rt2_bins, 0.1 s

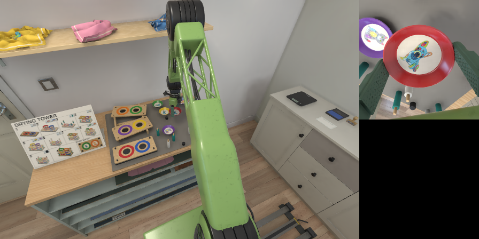R 859 -164 134, 0 0 -100, 75 -66 0, 91. Base. Camera 15 162 921, 66 -28 -69, -39 -92 0

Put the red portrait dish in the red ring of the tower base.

0 122 145 128 128 127 131 55 128 128 128
